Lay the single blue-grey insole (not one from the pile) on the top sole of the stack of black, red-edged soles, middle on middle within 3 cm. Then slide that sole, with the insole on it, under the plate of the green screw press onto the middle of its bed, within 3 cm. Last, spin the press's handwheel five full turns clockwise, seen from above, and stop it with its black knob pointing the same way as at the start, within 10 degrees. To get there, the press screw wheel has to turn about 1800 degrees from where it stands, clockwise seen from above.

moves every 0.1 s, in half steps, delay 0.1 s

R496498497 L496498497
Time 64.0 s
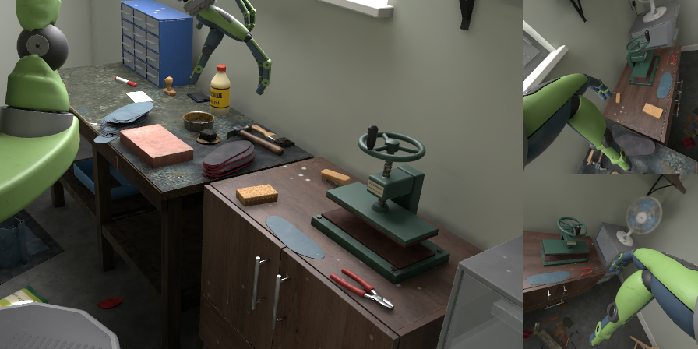C526 R490592542500600500599500483118t515472641i523610644m506610644e387509495 L480595675500600500401500517118t515527641i523390644m506390644e370509653

R496502497 L496502497
R496514497e500516500 L496512499e500516500
R496530499e500532500 L498528500e500532500
R498546500e500548500 L498546500e500548500
R498556500e502552502 L498558498e502552500
R498562498e502552502 L496562497e504552501
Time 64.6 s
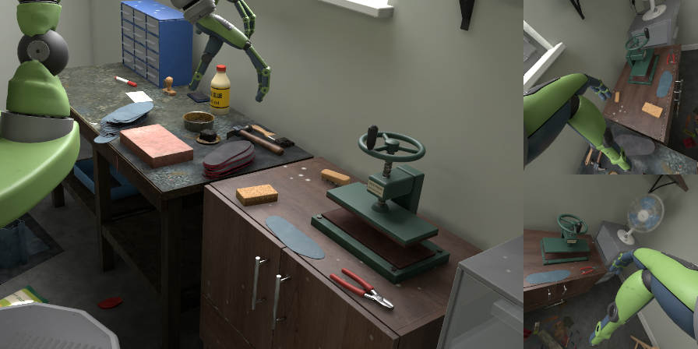C526 R490599542500600500599500483118t515472641i523610644m506610644e387516495 L480601675500600500401500517118t515527641i523390644m506390644e370516654

R496558497e502550500 L496556497e502550500
R496550497e500548500 L496548499e500548500
R496544497e498548500 L496544497e498548500
R498542498e498548500 L496542497e498550500
R498544498e500550498 L498544498e498550500
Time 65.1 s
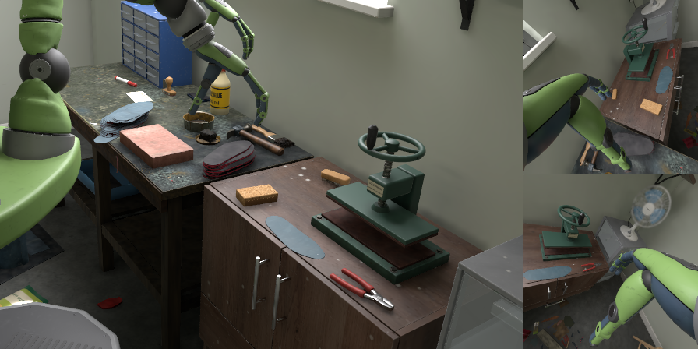C526 R490611542500600500599500483118t515472641i523610644m506610644e387527495 L480614675500600500401500517118t515527641i523390644m506390644e370527654

R498548498e500550498 L498546498e500550500
R496548499e500550500 L498546498e500550500
R496540499e498550500 L496540497e498550500
R498524500e496540497 L496524499e496542499
R498510498
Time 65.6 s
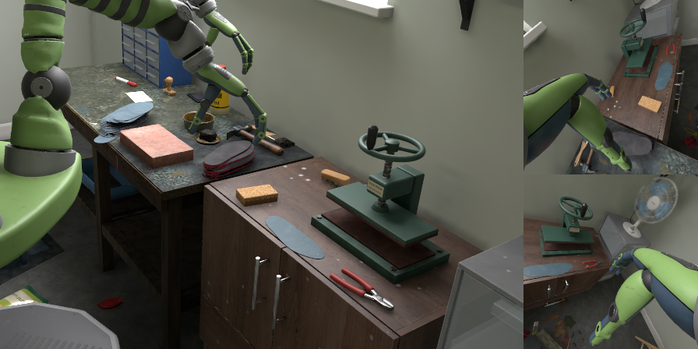C526 R490622542500600500599500483118t515472641i523610644m506610644e387538495 L480624674500600500401500517118t515527641i523390644m506390644e370538654

hold
L498498498
hold
hold
hold
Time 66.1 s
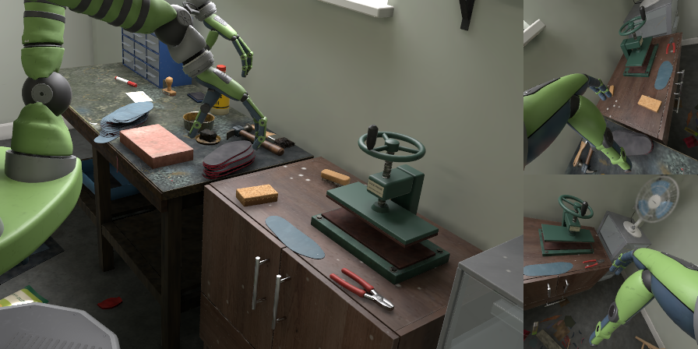C526 R490622542500600500599500483118t515472641i523610644m506610644e387539495 L480625675500600500401500517118t515527641i523390644m506390644e370539654

R485498476 L519524466500492498500t500496502i500505500m500505500
R472498454 L542548435500482498500t500490502i500511500m500511500
R460498430 L558566409500476500500t500490502i500512500m500512500
R457498421 L558564409502474500500t500492503i500512500m500512500
R455498421 L552560419502478498500t500496502i500505500m500505500
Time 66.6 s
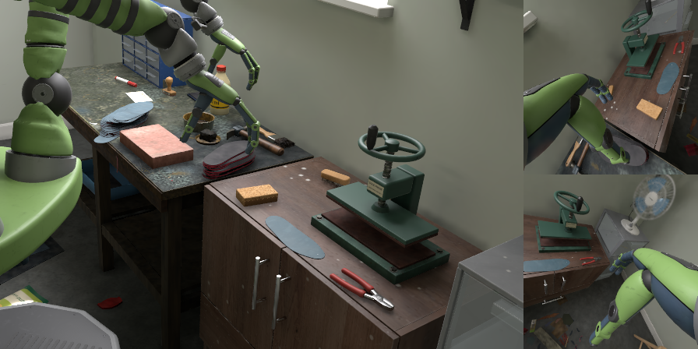C526 R485622532500600500599500483118t515472641i523610644m506610644e380537488 L489635662499600500400499504099t515517644i523403644m506403644e378539653

R457498423 L547552426500480498500t500498499i500505500m500505500
R458498427 L542546433498482498500t500498501i500502500
R458500425 L539544437498482498500t500496498
R459500423 L539546437500482498500t500495502i500505500m500503500
R457500421 L541546437500482498500t500506498i500501500m500501500
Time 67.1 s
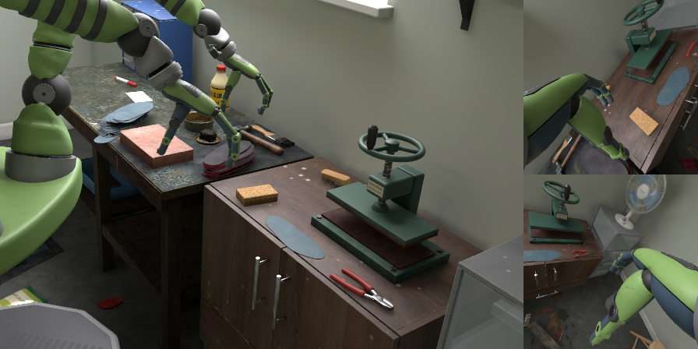C526 R476623515500600500599500483118t515472641i523610644m506610644e368537478 L499647647500600500401500490089t515512645i523408644m506408644e392541653

R450498410 L546550432500480498500t500503499i500499500m500499500
R444498399 L551554425501478496500t500499500m500499500
R438498386 L557560415501476496500t500494499m500499500e603524458
R434500381 L559564410501474496500t500495499
R433500379 L562568408500474498500t500497498
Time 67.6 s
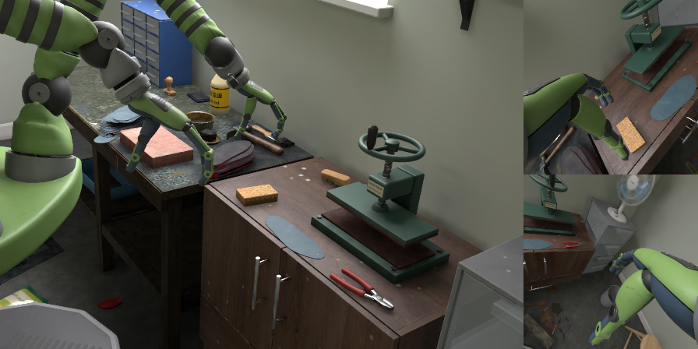C526 R464622492500600500599500483118t515472641i523610644m506610644e350539467 L511660629501600500404501473090t515513644i523408644m506408644e413546647

R434500381 L562568408500474498500
R438498386 L563568410500474498500
R439498390 L562568408500474498500
R442498399e431528472 L562570408500474498500
R447498407 L562570408500474498500
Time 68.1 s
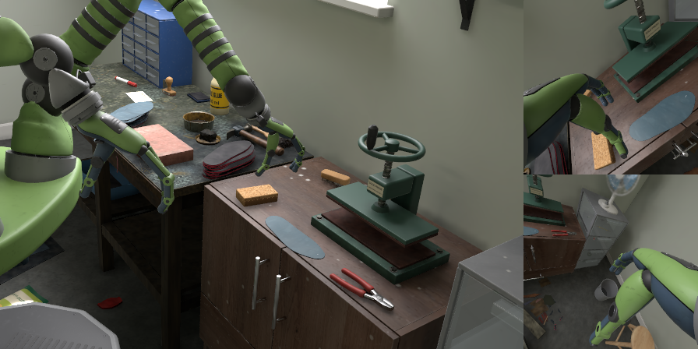C526 R450623466500600500599500483118t515472641i523610644m506610644e332544460 L526676609501600501411502454088t515511643i523407644m506408644e437558631

R453500418 L562570408500474498500
R460498428 L562568408500474498500
R471498449 L544552430500480498500
L524528463
hold
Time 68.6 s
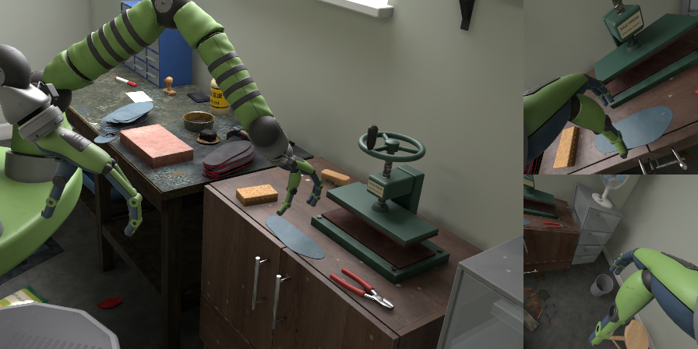C526 R442623452500600500599500483118t515472641i523610644m506610644e323548457 L537689591502600502420502440088t515511643i523407644m506408644e452573616

hold
hold
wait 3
R497496504 L497496504
hold
hold
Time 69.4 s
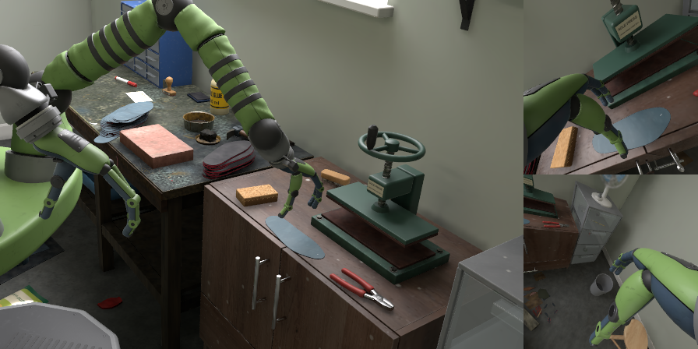C526 R442622452500600500599500483118t515472641i523610644m506610644e323548457 L537689591502600502420503440088t515511643i523407644m506408644e452572616

hold
L500528502
L502558502
L499576504
L500568502
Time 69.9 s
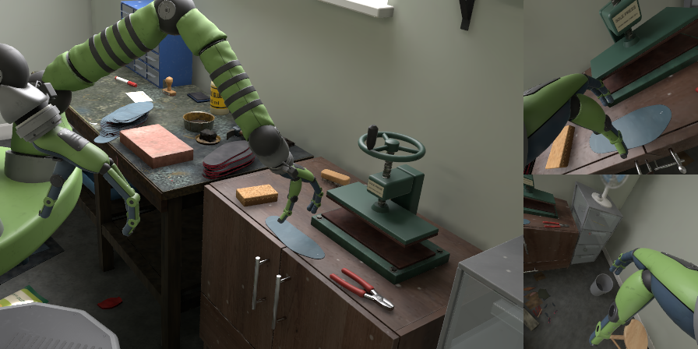C526 R442622452500600500599500483118t515472641i523610644m506610644e323548457 L538695592502600502420503440088t515511643i523407644m506408644e454575615

L500554502
L500544500
L500526500
L498512500
hold
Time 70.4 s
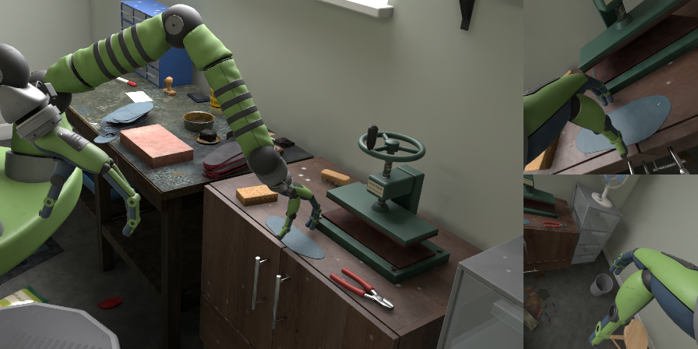C526 R442622452500600500599500483118t515472641i523610644m506610644e323548457 L538706592502600502420503440088t515511643i523407644m506408644e458582611

L498498502
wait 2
L500502502
L500506502
L498510502
L498510500
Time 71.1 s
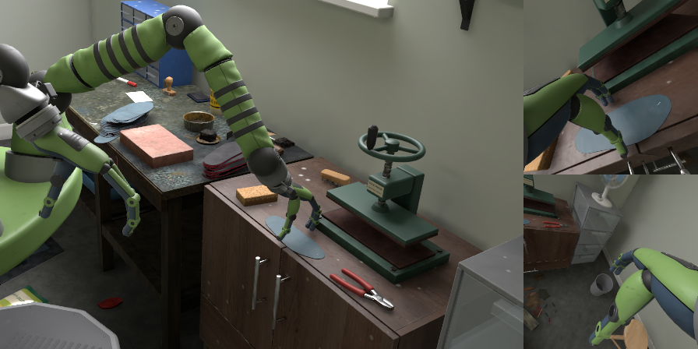C526 R442622452500600500599500483118t515472641i523610644m506610644e323548457 L538707592502600502420503440088t515511643i523407644m506408644e458583611

L498510500
L500510500e506510503
L500510502e506510503
L498510502e506510503
L498498502e500500498
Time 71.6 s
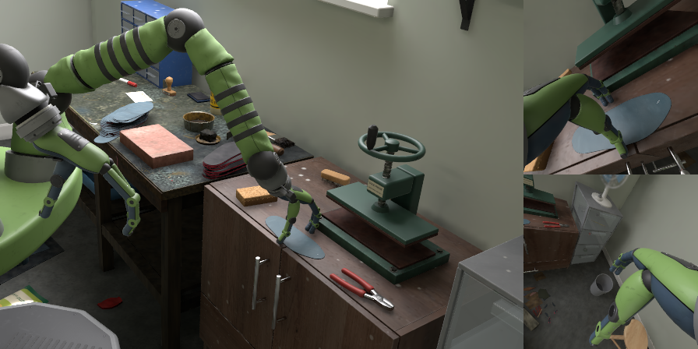C526 R442622452500600500599500483118t515472641i523610644m506610644e323548457 L538709592503600502420503440088t515511643i523408644m506408643e459584611

hold
hold
hold
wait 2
Lt500496501i500504500m500504500
Lt500490502i500509500m500510500
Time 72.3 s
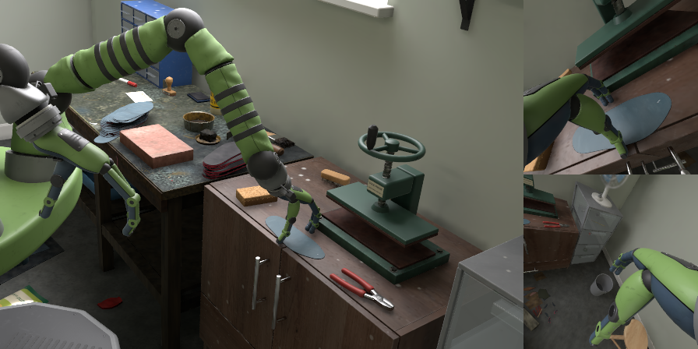C526 R442622452500600500599500483118t515472641i523610644m506610644e323548457 L538709592502600502420503440087t515510643i523408644m506408644e459584611

Lt500488502i500512500m500512500
Lt500489502i500512500m500512500
Lt500501500i500512500
L498504502t500498501i500501500m500501500
L498508500t500493502i500502499m500501499
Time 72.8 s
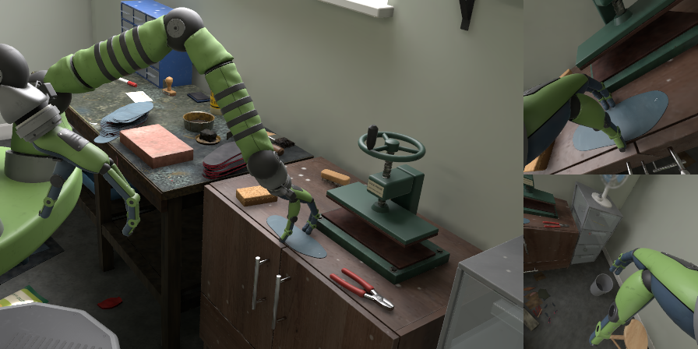C526 R442622452500600500599500483118t515472641i523610644m506610644e323548457 L538708592502600502420503440068t515504644i523422644m506419644e459584611

Lt500490502m500500499
Li500503500m500502500
L498506502500500500500t500493502i500503500
hold
L498508502
hold
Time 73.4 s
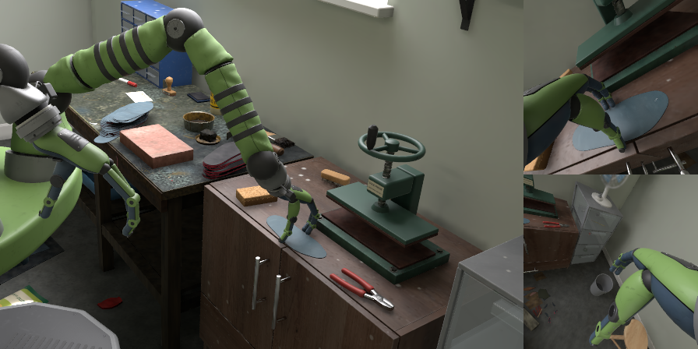C526 R442622452500600500599500483118t515472641i523610644m506610644e323548457 L538709592503600502420503440068t514503644i523421643m506419644e459584611

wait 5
L494506499
L492508497
L490508497t502493502
L490508497
L490508497
L489508494t500492501
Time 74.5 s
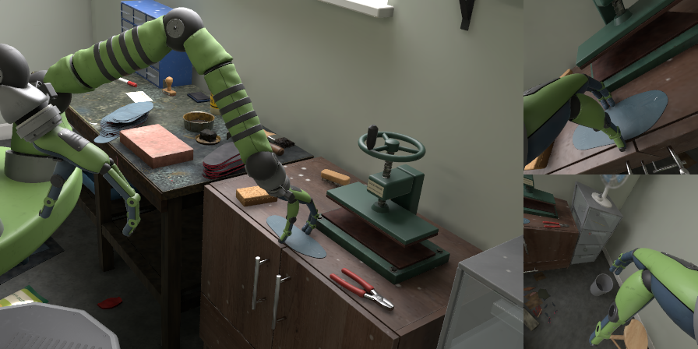C526 R442622452500600500599500483118t515472641i523610644m506610644e323548457 L537709592503600502420504440069t515501645i523419644m506417644e459583610

L489508494
L489508494t500491502i499506499m500505499
L490508497t500491502i499508499m500506499
L490510497t500490502
Lt501489502i499508499m500507499
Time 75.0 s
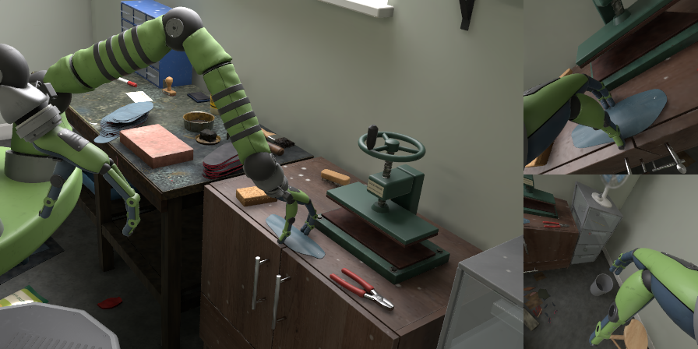C526 R442622452500600500599500483118t515472641i523610644m506610644e323548457 L536709591503600502420504440064t514498645i523420644m506417643e459583610

L492508499t501488502i500509499m500507499
Lt501487502i500510499m500507499
L496508501t501487502m500507499
Lt501493502i500504500m500504500
Lt501497501i500501500m500501500
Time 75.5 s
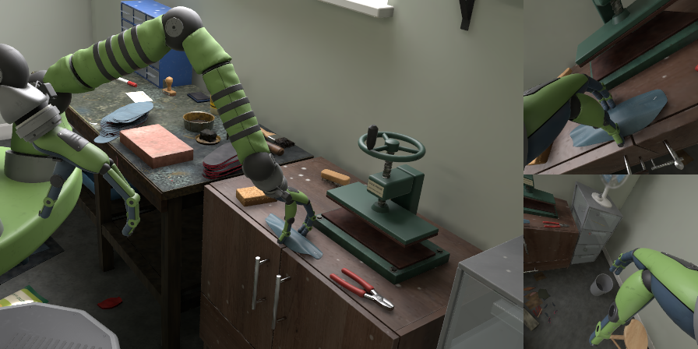C526 R442622452500600500599500483118t515472641i523610644m506610644e323548457 L536709590503600502420503440057t514495646i523424643m506422643e459583610

hold
hold
Lt502488501i500510501m500511501
Lt503482501i502508502m500509502
hold
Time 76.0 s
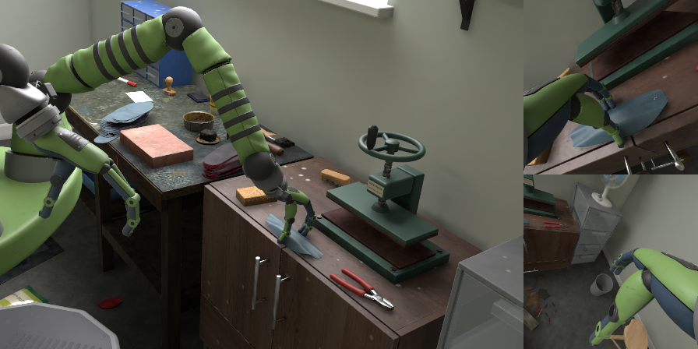C526 R442622452500600500599500483118t515472641i523610644m506610644e323548457 L536708590503600502420504440055t515495646i524426645m506423645e458583610

hold
Lt502486501
Lm500509499
Lt502487501
hold
hold
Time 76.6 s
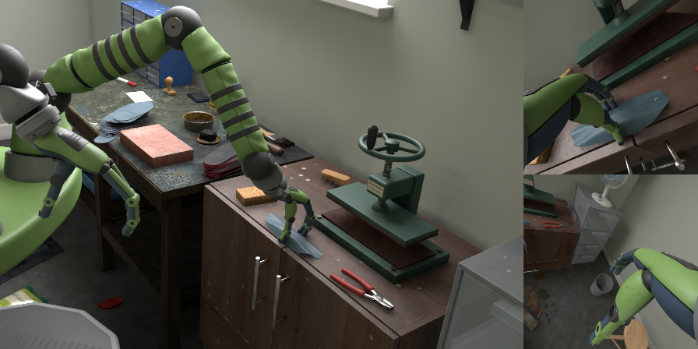C526 R442622452500600500599500483118t515472641i523610644m506610644e323548457 L535708590503600502420504440054t516493646i525425646m507423646e458583610

Lt503481501i498514498m499514498
Li499513499
Lm499512499
Li500507499m500506499
hold
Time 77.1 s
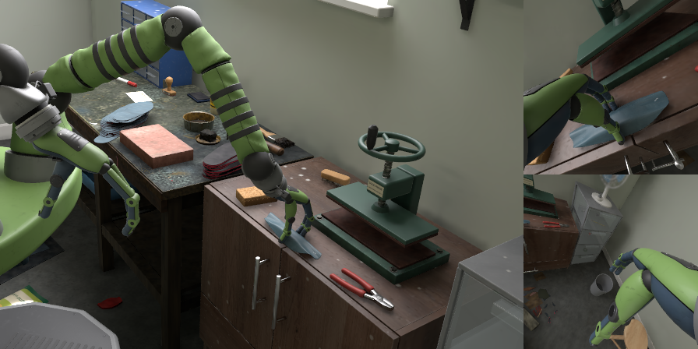C526 R442622452500600500599500483118t515472641i523610644m506610644e323548457 L535708590503600502420504440048t516492646i525430646m506429646e458583610

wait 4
Lt503481501i499512499m500512499
Li500511499
hold
Lm499509499
Li499507499m499508499
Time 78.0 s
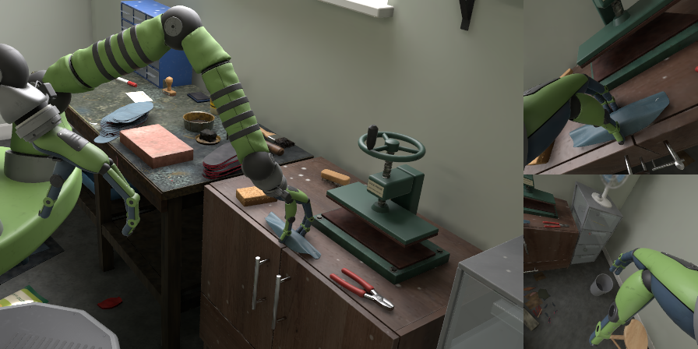C526 R442622452500600500599500483118t515472641i523610644m506610644e323548457 L535708590503600502420504440045t516492646i526433646m507431647e458583610

hold
hold
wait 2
L500484502
L498466502
L499438504
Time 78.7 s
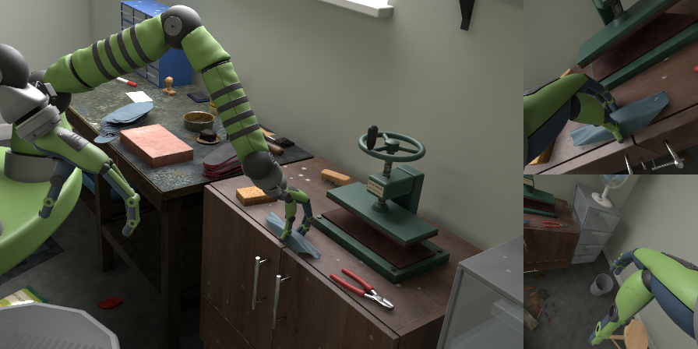C526 R442623452500600500599500483118t515472641i523610644m506610644e323548457 L536706590503600502420503440036t518484647i526434647m507433647e457581610

L497418506500498500500i499509498m500508498
L492404515500492500500t500488500i498510498m500509498
L486406530500484500500t500487500i498511498m499510498
L474420557500470500500t500486499m499509498
L464440582500458500500i499510498m500509498
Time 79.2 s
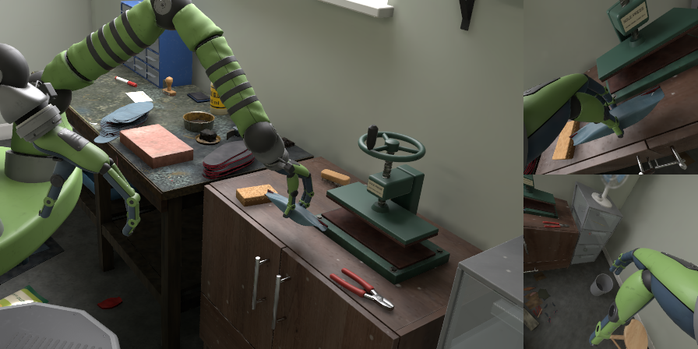C526 R442622452500600500599500483118t515472641i523610644m506610644e323548457 L534689594503600502424503435029t518481647i525436647m506437648e451572614

L455460603500448500500t500487500i498511498m500510498
L450476612500444502500
L447486616500440502500e484484540
L447494618502440500500e488490539
L449500618502438500500
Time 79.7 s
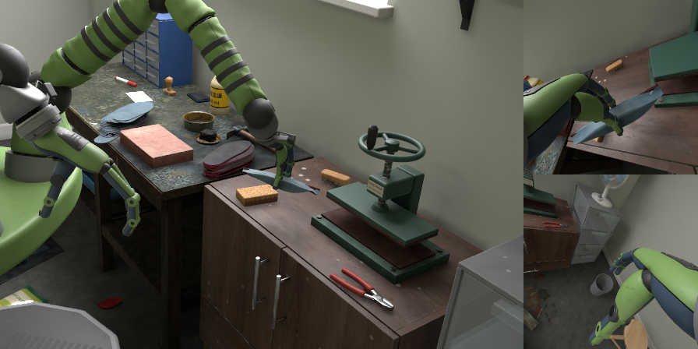C526 R442622452500600500599500483118t515472641i523610644m506610644e323548457 L524682617501600502457503410024t518478647i525438647m507439648e445564622

L447502618502440500500
L447504618500438502500
L447502618500440500500
L449504618502438500500
L449502618502440500500
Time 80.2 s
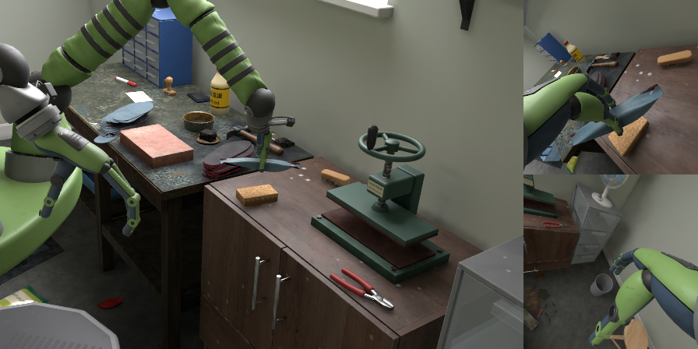C526 R442622452500600500599500483118t515472641i523610644m506610644e323548457 L511682646500600503508503400024t518478647i525438647m507439648e442563632

L449502618502440502500
L446502620500440502500
L447504618500440500500e499514552
L447504618502438500500e498518554
L447504618502440500500
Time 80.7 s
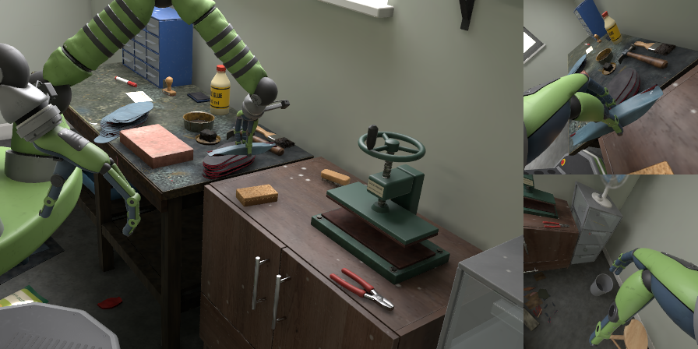C526 R442622452500600500599500483118t515472641i523610644m506610644e323548457 L499683672498600503552504415024t518478647i525438647m507439648e441565643

L449506616502440502500
L449506618500440500500
L452508610500444500500
L465506578500460500500
hold
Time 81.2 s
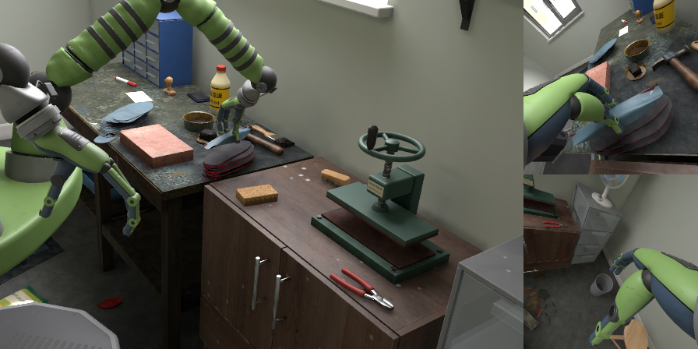C526 R442622452500600500599500483118t515472641i523610644m506610644e323548457 L488685697496600502584504445024t518478647i525438647m507439648e442571654

hold
hold
L498498500
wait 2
L498498498
hold
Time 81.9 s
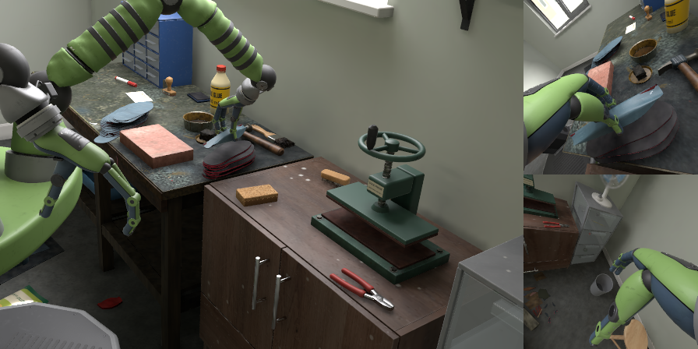C526 R442622452500600500599500483118t515472641i523610644m506610644e323548457 L488685698496600502585505447024t518478647i525438647m507439648e442571654

hold
hold
L496520499
L494542499500500498500
L494552501
L496542501
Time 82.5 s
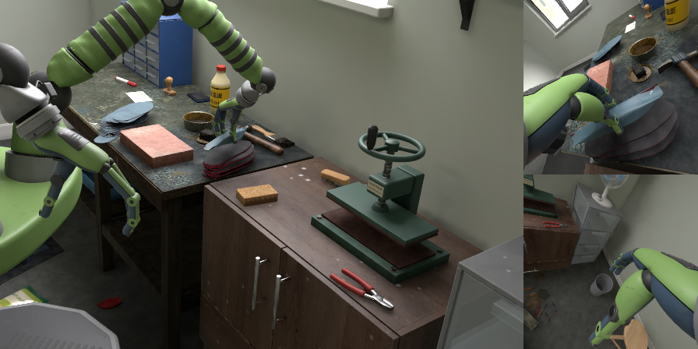C526 R442622452500600500599500483118t515472641i523610644m506610644e323548457 L487689697496600502585505447024t518478647i525438647m507439648e443573654

L498524500
hold
hold
hold
Lt500491500i499507498m500506498
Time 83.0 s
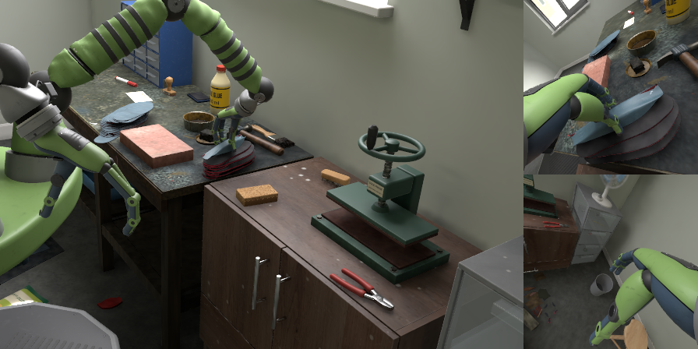C526 R442622452500600500599500483118t515472641i523610644m506610644e323548457 L487695697496600502585504447024t518478647i525438647m507439648e445575654

Lt500497500i500502499m500502499
Lt500501500i500499500m500499500
hold
Lt500499500i499501499m500501499
Lt500498500i499501499m500502498
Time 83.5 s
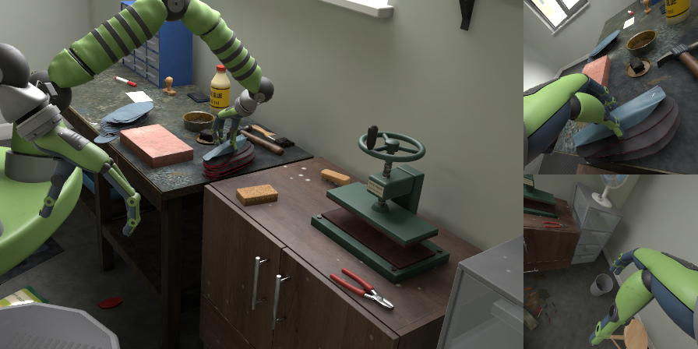C526 R442622452500600500599500483118t515472641i523610644m506610644e323548457 L487695697497600502585504447037t519485647i526433648m507433650e445575654

Lt499501500i498498498m499499497
Lt498507499i498495496m499493496
Lt496513499i498491495m499489496
Lt496518497i498487495m499488494
Lt498519496i499486499m500487496
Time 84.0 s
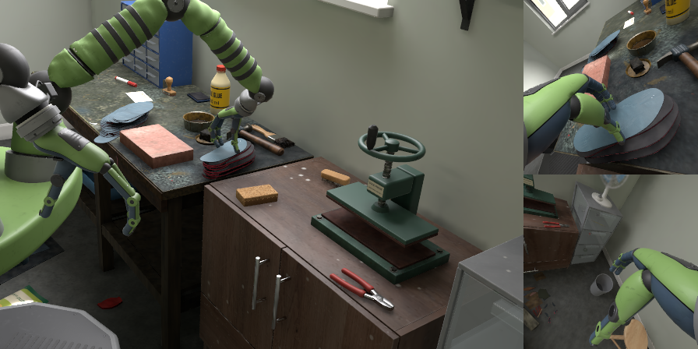C526 R442622452500600500599500483118t515472641i523610644m506610644e323548457 L487694697497600502585504447063t515499645i523422643m506420644e445575654

Lt500513497i500488501m500489499
Lt501505499m500494501
Lt500499500m500498501
hold
hold
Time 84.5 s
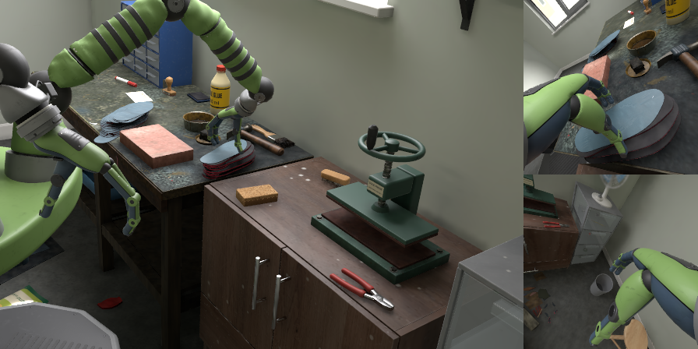C526 R442622452500600500599500483118t515472641i523610644m506610644e323548457 L487695697497600502585504447083t515508643i523410644m506410643e445575654

Li500501500
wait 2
L501482506498514500500t500501500i500499500m500499500
L506468513496530499500
L511464524494554497500e466464509
L514476530492570497500e462466515
